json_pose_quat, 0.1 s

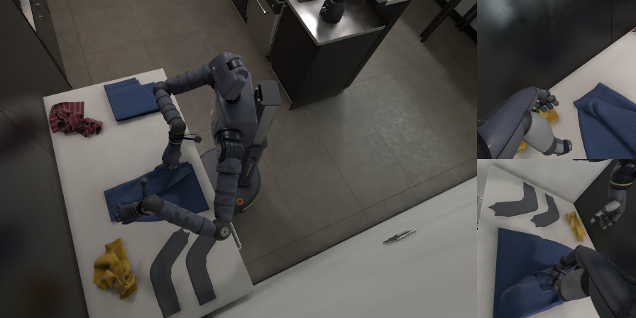R 316 179 952, 1 -3 -100, 36 93 -2, 0, tips 16 44 122, 20 58 126, 5 56 125, -13 51 122, -27 53 109. L 499 413 1002, 5 -17 -98, -98 -18 -2, 69, tips 15 -5 125, 22 -88 125, 4 -89 125, -12 -90 122, -27 -88 110. Base. Camera 206 744 2252, -14 -40 -90, -99 9 11
{"right": {"position": [0.316, 0.179, 0.952], "rotation": [0.005, 0.181, 0.983, -0.012], "gripper": 0.000, "thumb": [0.016, 0.044, 0.122], "index": [0.020, 0.058, 0.126], "middle": [0.005, 0.056, 0.125], "ring": [-0.013, 0.051, 0.122], "little": [-0.027, 0.053, 0.109]}, "left": {"position": [0.499, 0.413, 1.002], "rotation": [0.048, 0.763, -0.640, 0.074], "gripper": 0.069, "thumb": [0.015, -0.005, 0.125], "index": [0.022, -0.088, 0.125], "middle": [0.004, -0.089, 0.125], "ring": [-0.012, -0.090, 0.122], "little": [-0.027, -0.088, 0.110]}, "base": [0.000, 0.000, 0.000]}

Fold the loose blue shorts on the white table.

{"right": {"position": [0.308, 0.193, 0.943], "rotation": [0.015, 0.164, 0.986, -0.032], "thumb": [0.021, 0.078, 0.101], "index": [0.020, 0.033, 0.114], "middle": [0.005, 0.045, 0.119], "ring": [-0.012, 0.052, 0.121]}, "left": {"position": [0.499, 0.414, 1.002], "index": [0.021, -0.089, 0.125], "little": [-0.027, -0.091, 0.108]}}
